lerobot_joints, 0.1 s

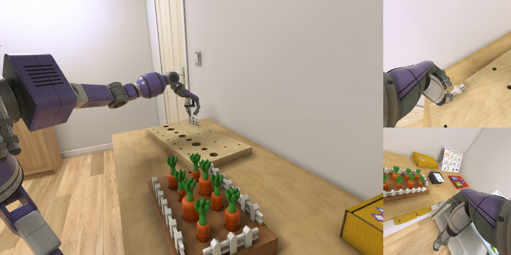R joints 157 20 -79 131 -87 100 -70, 355 16 282, 0 0 -100, 100 0 0, 96, tips 15 -12 123, 21 106 124, 4 106 125, -13 107 122. L joints -19 68 83 49 64 -65 -3, 175 845 103, 1 -1 -100, -47 -88 1, 18, tips 15 -30 124, 24 -63 125, 6 -64 125, -10 -40 66. Torso joints 307. Base. Camera 781 -59 391, -53 78 -32, 84 55 -5
{"right_j1.pos": 156.8, "right_j2.pos": 20.5, "right_j3.pos": -79.2, "right_j4.pos": 131.1, "right_j5.pos": -87.0, "right_j6.pos": 99.7, "right_j7.pos": -69.5, "right_grip.pos": 100, "right_thumb_x.pos": 14.9, "right_thumb_y.pos": -12.0, "right_thumb_z.pos": 123.1, "right_index_x.pos": 21.1, "right_index_y.pos": 105.6, "right_index_z.pos": 124.2, "right_middle_x.pos": 3.9, "right_middle_y.pos": 106.3, "right_middle_z.pos": 125.3, "right_ring_x.pos": -12.5, "right_ring_y.pos": 106.7, "right_ring_z.pos": 121.6, "left_j1.pos": -18.5, "left_j2.pos": 67.6, "left_j3.pos": 83.2, "left_j4.pos": 49.3, "left_j5.pos": 63.6, "left_j6.pos": -65.0, "left_j7.pos": -3.3, "left_grip.pos": 19, "left_thumb_x.pos": 14.7, "left_thumb_y.pos": -30.1, "left_thumb_z.pos": 124.3, "left_index_x.pos": 24.0, "left_index_y.pos": -63.4, "left_index_z.pos": 125.0, "left_middle_x.pos": 6.4, "left_middle_y.pos": -63.8, "left_middle_z.pos": 125.3, "left_ring_x.pos": -9.9, "left_ring_y.pos": -40.5, "left_ring_z.pos": 65.6, "t1.pos": 307.4, "forward.pos": 0.0, "left.pos": 0.0, "turn_left.pos": 0.0}

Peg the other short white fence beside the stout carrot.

{"right_j1.pos": 156.8, "right_j2.pos": 20.5, "right_j3.pos": -79.2, "right_j4.pos": 131.1, "right_j5.pos": -87.0, "right_j6.pos": 99.7, "right_j7.pos": -69.5, "right_grip.pos": 100, "right_thumb_x.pos": 14.9, "right_thumb_y.pos": -12.0, "right_thumb_z.pos": 123.1, "right_index_x.pos": 21.1, "right_index_y.pos": 105.6, "right_index_z.pos": 124.3, "right_middle_x.pos": 3.9, "right_middle_y.pos": 106.3, "right_middle_z.pos": 125.3, "right_ring_x.pos": -12.6, "right_ring_y.pos": 106.7, "right_ring_z.pos": 121.6, "left_j1.pos": -17.7, "left_j2.pos": 70.4, "left_j3.pos": 82.8, "left_j4.pos": 42.2, "left_j5.pos": 63.3, "left_j6.pos": -62.7, "left_j7.pos": -5.1, "left_grip.pos": 19, "left_thumb_x.pos": 14.8, "left_thumb_y.pos": -29.9, "left_thumb_z.pos": 124.3, "left_index_x.pos": 24.0, "left_index_y.pos": -63.4, "left_index_z.pos": 125.0, "left_middle_x.pos": 6.3, "left_middle_y.pos": -63.8, "left_middle_z.pos": 125.2, "left_ring_x.pos": -9.9, "left_ring_y.pos": -40.5, "left_ring_z.pos": 65.7, "t1.pos": 307.4, "forward.pos": -0.1, "left.pos": -0.2, "turn_left.pos": 0.0}
